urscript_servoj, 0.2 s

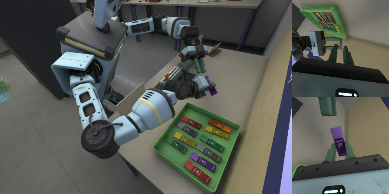R joints 108 61 -78 109 -116 31 -40, 640 -218 143, 74 52 -43, 57 -15 81, 28. L joints 124 12 -89 76 107 -38 2, 611 -137 176, 23 -80 -55, 86 43 -26, 18. Torso joints 369. Base. Camera 459 -692 582, -18 67 -72, 98 11 -13
servoj([1.8897, 1.0671, -1.3692, 1.8978, -2.0279, 0.5402, -0.6894]) # right
rq_move(190) # right
servoj([2.1585, 0.2105, -1.5489, 1.3252, 1.8653, -0.6564, 0.0327]) # left
rq_move(213) # left
set_torso([0.369])
set_base([0.000, 0.000, 0.0000])

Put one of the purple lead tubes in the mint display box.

servoj([1.8091, 1.0544, -1.2939, 1.9324, -2.2785, 0.5158, -0.4270]) # right
rq_move(204) # right
servoj([2.1576, 0.1685, -1.5914, 1.2725, 1.8388, -0.5145, 0.1575]) # left
set_torso([0.367])
set_base([0.000, 0.000, -0.0001])
